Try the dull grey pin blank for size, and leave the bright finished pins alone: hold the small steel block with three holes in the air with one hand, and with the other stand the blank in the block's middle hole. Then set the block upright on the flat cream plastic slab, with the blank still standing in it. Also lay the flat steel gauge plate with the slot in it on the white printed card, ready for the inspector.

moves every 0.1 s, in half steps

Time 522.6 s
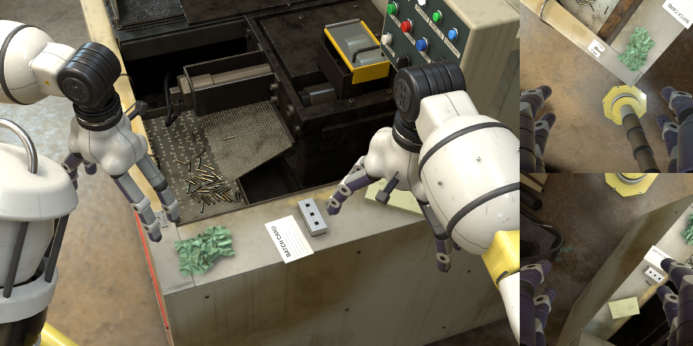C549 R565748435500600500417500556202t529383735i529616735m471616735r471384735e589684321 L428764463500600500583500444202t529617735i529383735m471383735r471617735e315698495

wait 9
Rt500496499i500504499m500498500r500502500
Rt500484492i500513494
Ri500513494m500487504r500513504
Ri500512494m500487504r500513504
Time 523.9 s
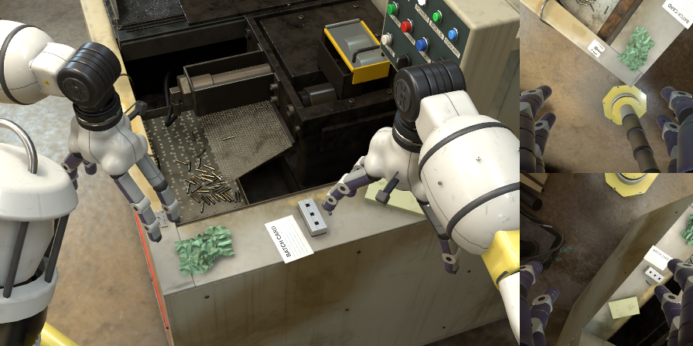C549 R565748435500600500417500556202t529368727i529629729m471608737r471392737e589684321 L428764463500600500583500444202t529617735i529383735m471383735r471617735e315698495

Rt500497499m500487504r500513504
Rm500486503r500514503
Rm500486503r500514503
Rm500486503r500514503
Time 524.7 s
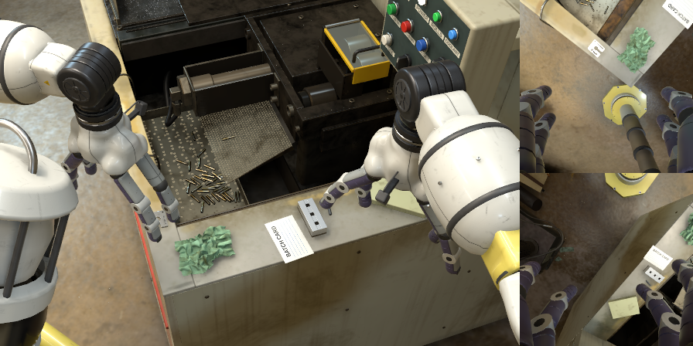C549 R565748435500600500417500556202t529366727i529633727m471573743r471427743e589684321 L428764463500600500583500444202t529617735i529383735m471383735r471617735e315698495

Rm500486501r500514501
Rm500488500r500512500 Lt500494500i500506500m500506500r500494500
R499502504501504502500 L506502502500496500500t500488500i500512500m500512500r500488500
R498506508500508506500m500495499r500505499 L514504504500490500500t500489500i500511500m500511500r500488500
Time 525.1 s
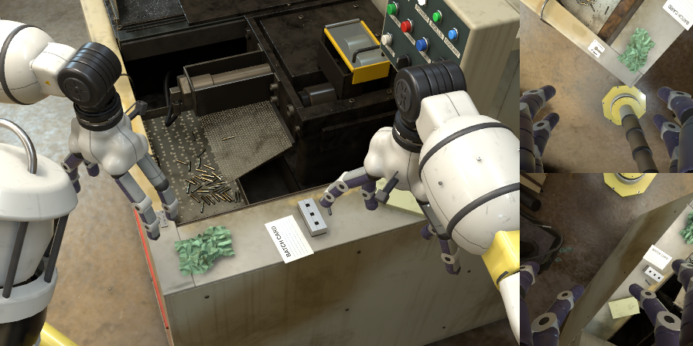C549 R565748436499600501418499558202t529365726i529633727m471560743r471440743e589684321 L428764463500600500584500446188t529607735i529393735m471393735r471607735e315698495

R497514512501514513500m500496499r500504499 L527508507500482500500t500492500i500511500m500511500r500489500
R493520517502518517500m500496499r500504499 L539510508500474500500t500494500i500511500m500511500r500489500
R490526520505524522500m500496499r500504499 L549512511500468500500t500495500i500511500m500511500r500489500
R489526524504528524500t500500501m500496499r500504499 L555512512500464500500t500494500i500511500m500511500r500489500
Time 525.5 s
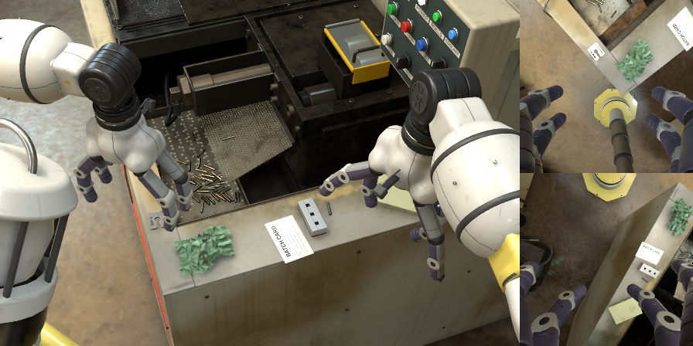C549 R563752439487599503429488569202t529365726i529633727m471555742r471445742e591688322 L437767465499600499593500464166t529598735i529407735m471407735r471593735e323697495

R489528526505530526500m500496499r500504499e519532493 L556514515501462498500t500493500i500511500m500511500r500489500
R488528528505528526500t500498500m500496499r500504499e518530488 L556516515502462499500t500492500i500511500m500511500r500489500
R489528524505528526500t500495498m500497499r500503499 L555514512502464499500t500491500i500511500m500511500r500489500
R489528524505530526500t500495497m500497498r500503498 L555514512501464496500t500491500i500511500m500511500r500489500e540490496
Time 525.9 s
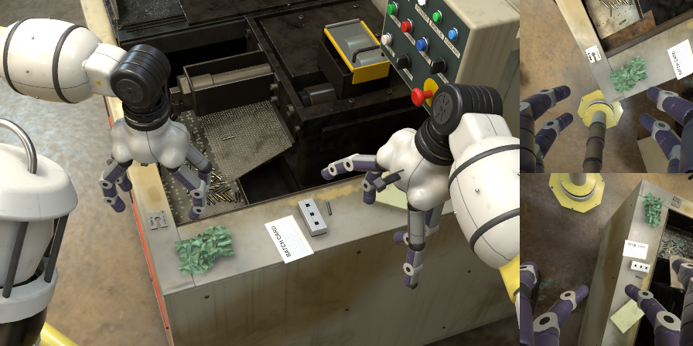C549 R560757445472596508446477581202t529362726i529633727m471551741r471449741e594695322 L447769468498600500599502488144t529589735i529419735m471419735r471580735e334695495

R489528524507530527500m500497498r500503498 L551512511501466496500t500491500i500511500m500511500r500489500e535488495
R488528524507528527500m500497498r500503498 L543512511503472497500t500491500i500511500m500512500r500488500
R486528523507528527500m500496498r500504498 L531508506503480497500t500491500i500512500m500512500r500488500
R488530524507530527500m500496498r500504498 L519504505501488496500t500490500i500512500m500512500r500488500
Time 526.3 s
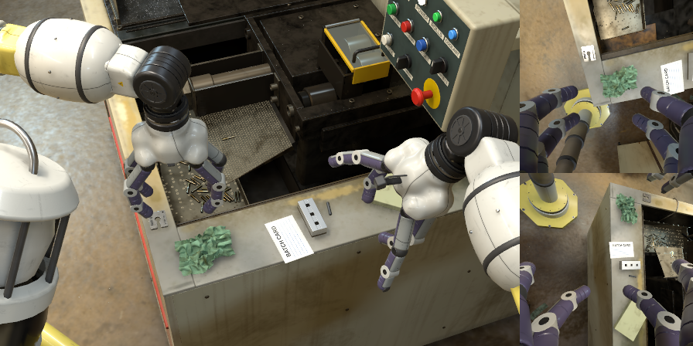C549 R556764451457588520473466590202t529359724i529633727m471545738r471455738e598703318 L457772470499600500599501511114t529575735i529435735m471436735r471564735e342693494

R485530525507530527500m500496498r500504498 L508502502501494498500t500490500i500512500m500512500r500488500
R488528524507530527500m500496498r500504498e522538462 Lt500490500i500512500m500512500r500488500
R488530524507530527500m500496498r500504498 L500500500t500489500i500512496m500512495r500488495
R488528524507530527500m500497498r500503498 Lt500488500i500512488m500512487r500488487
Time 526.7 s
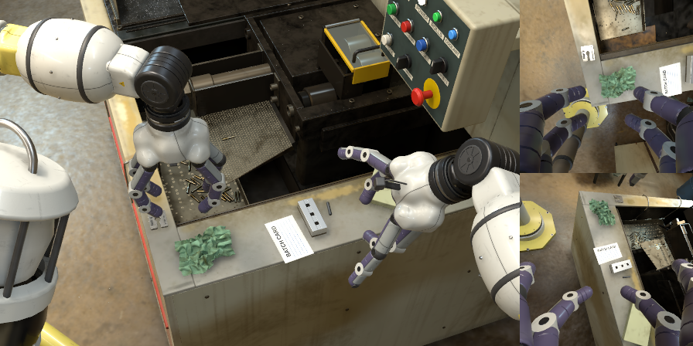C549 R553769457447578533500461592202t529359724i529633727m471540735r471460735e602710312 L457772470499600500599501512084t529561735i529452732m471452731r471548731e342693494

R484528523507528527500t500499500m500498499r500502499 Lt500488500i500512482m500513480r500488480
R486530523507530527500 Lt500488495i500512481m500512482r500489482
R486530521505530526500 Lt500487486i500511488m500510489r500489489
R486530521505530526500 Lt500489483i500510495m500509496r500490496
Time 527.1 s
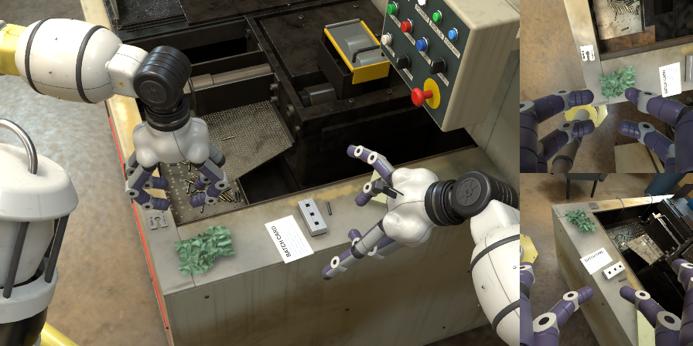C549 R550775462443567546527462589202t529358724i529633727m471539735r471461735e606719306 L457772470500600500599500512050t529543725i529468711m471468711r471532711e342693494

R484528523507528527500e513538466 Lt500488482r500494499
R484530523507530527500e512534462 Lt500490489i500505500m500505500r500495500
R484530523507530527500 Lt500493495i500505500m500505500r500495500
R484530523508530525500 Lt500495499
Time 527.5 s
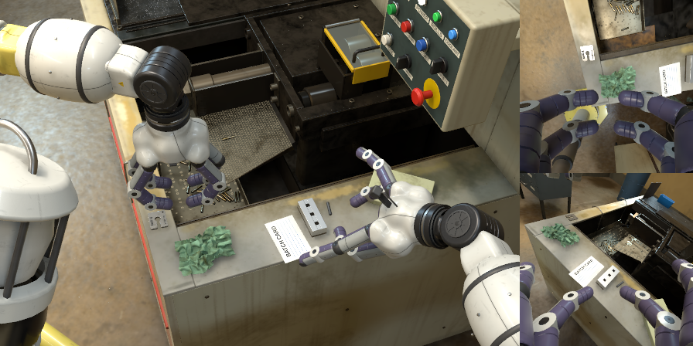C549 R547780467442557559549466580202t529358724i529633727m471539735r471461735e608725301 L457772470500600500599500512032t529532711i529474711m471474710r471526710e342693494

R484532523506530524500 Lt500494500r500498500
R482530522505530526500 Lt500497499i500502499m500501499r500499499
R482528522507530527500 Lt500495498i500507497m500507497r500493497
R482530522508530525500 Lt500499499i500502499m500502499r500498499
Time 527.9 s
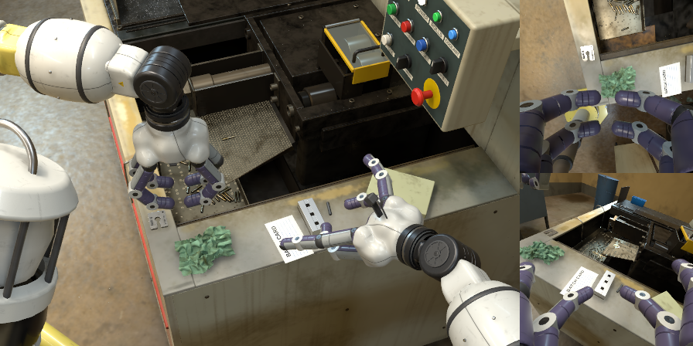C549 R543786474448543574573476564202t529358724i529633727m471539735r471461735e609732298 L457772470500600500599500512020t529525709i529480709m471479709r471520709e342693494

R482532522506530524500 Lt500496499i500505498m500505498r500495498
R480528522506530524500 Lt500499501i500496502m500496502r500504502
R479528523506530524500
R479528525506528524500
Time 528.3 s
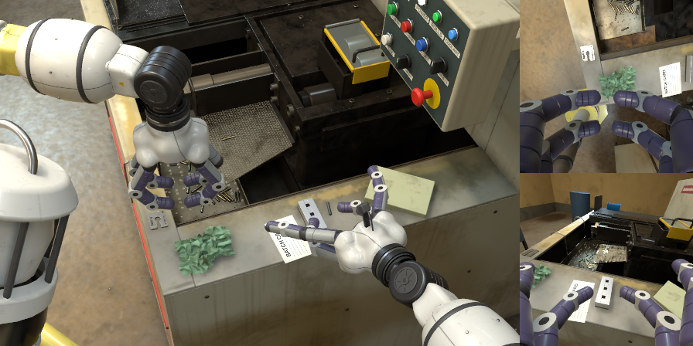C549 R540792480459532585588490546202t529358724i529633727m471539735r471461735e609733299 L457772470500600500599500512021t529524710i529477710m471477710r471523710e342693494

R480530528505526522500
R479534532504522518500
R483532535502516509500e489502549
R483530535501508504500e490512547
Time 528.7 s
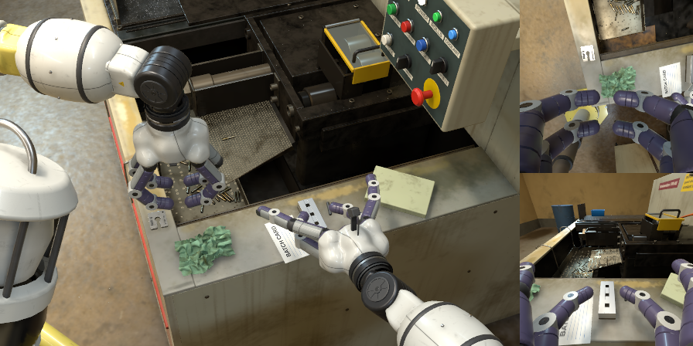C549 R536798487468526591594500533202t529358724i529633727m471539735r471461735e607733308 L457772471499600500599501512022t529524710i529477711m471476710r471524710e342693494

R488522528499504502500 Le496500501
R490512520
R494510509
hold
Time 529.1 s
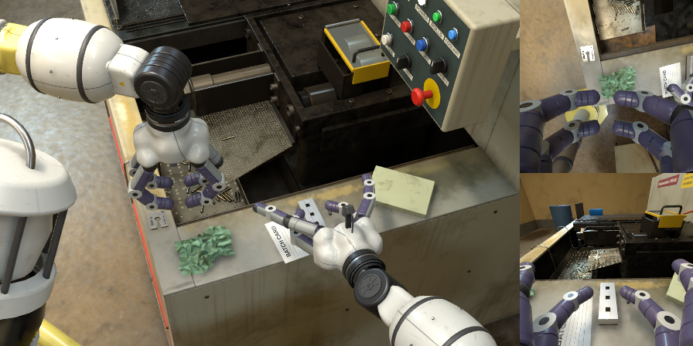C549 R535801490469526591595500532202t529358724i529633727m471539735r471461735e606735314 L457772471499600500599501512022t529524710i529477711m471476710r471524710e342692495

hold
hold
R499504504 Le499508498
R498510506
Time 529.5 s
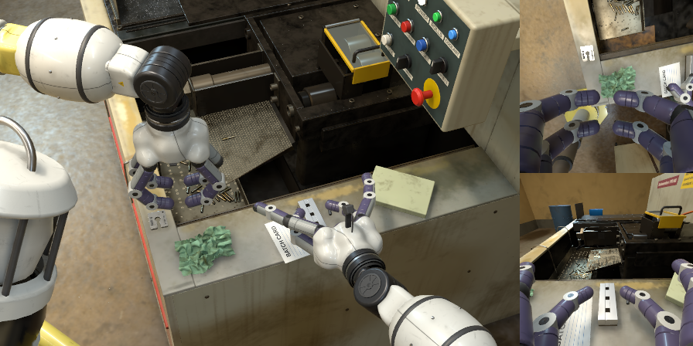C549 R535801491469526591595500533202t529358724i529633727m471539735r471461735e606734314 L457772470500600500599500512022t529524710i529477711m471476710r471524710e342692495

R498520508
R498522514
R496532514
R494534513
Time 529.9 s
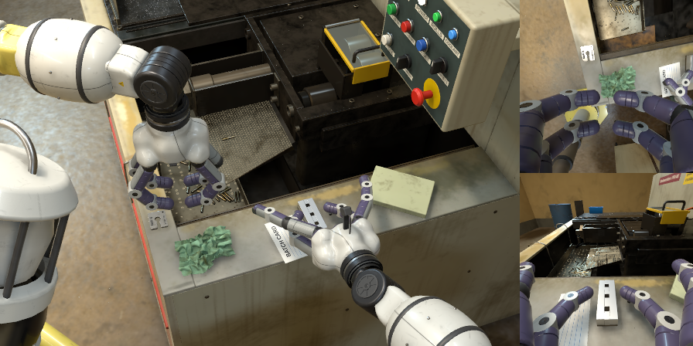C549 R534806493468527591594500533202t529358724i529633727m471539735r471461735e605739317 L457772470500600500599500512022t529524710i529477711m471476710r471524710e342693495

R497530512
R498524508
R499516504
R499508502
